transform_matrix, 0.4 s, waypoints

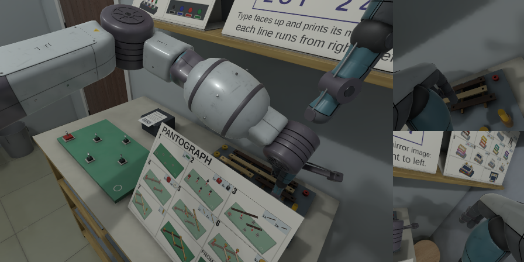R 591 -98 522, 0 -1 -100, 87 -50 0, 119, tips 21 -14 152, 30 130 154, 6 130 155. L 799 72 124, 0 2 -100, -85 -53 -1, 38, tips 23 -18 145, 22 -100 150, 9 -54 93. Base. Camera 334 -136 609, 48 66 -58, 83 -56 6
right matrix: 0.500 0.866 -0.002 0.591 0.866 -0.500 -0.009 -0.098 -0.009 0.002 -1.000 0.522; gripper: 0.119; thumb: 0.021 -0.014 0.152; index: 0.030 0.130 0.154; middle: 0.006 0.130 0.155
left matrix: 0.528 -0.849 0.004 0.799 -0.849 -0.528 0.020 0.072 -0.015 -0.014 -1.000 0.124; gripper: 0.038; thumb: 0.023 -0.018 0.145; index: 0.022 -0.100 0.150; middle: 0.009 -0.054 0.093
base: 0.000 0.000 0.000

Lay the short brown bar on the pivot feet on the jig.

right matrix: 0.500 0.866 -0.003 0.590 0.866 -0.500 -0.007 -0.099 -0.008 0.001 -1.000 0.522
left matrix: 0.250 -0.968 0.036 0.868 -0.968 -0.250 0.007 0.044 0.003 -0.037 -0.999 0.062; gripper: 0.021; thumb: 0.024 -0.028 0.134; index: 0.025 -0.088 0.136; middle: 0.009 -0.054 0.092
